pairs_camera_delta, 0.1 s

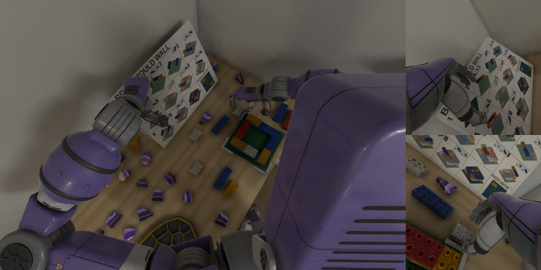R 162 -123 812, 2 35 94, -84 -50 21, 48, tips 15 15 125, 24 79 126, 7 78 125, -10 40 66. L -160 -109 569, 0 10 100, 10 99 -10, 71, tips 15 -4 124, 24 -90 125, 6 -90 126, -10 -40 66. Base. Camera 769, -2 -35 -94

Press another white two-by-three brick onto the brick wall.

R: position x=+0 y=+2 z=+4 rotation rx=+0.1 ry=+0.0 rz=-0.1 grip=-1 thumb thumb_x=+0 thumb_y=+2 thumb_z=+0 index index_x=+0 index_y=-1 index_z=+0 middle middle_x=+0 middle_y=-1 middle_z=+0 ring ring_x=+0 ring_y=+0 ring_z=+0 | L: position x=+0 y=+0 z=+0 grip=+1 thumb thumb_x=+0 thumb_y=+0 thumb_z=+0 index index_x=+0 index_y=+0 index_z=+0 middle middle_x=+0 middle_y=-1 middle_z=+0 ring ring_x=+0 ring_y=+0 ring_z=+0 | base forward=+0 left=+0 turn_left=+0.0
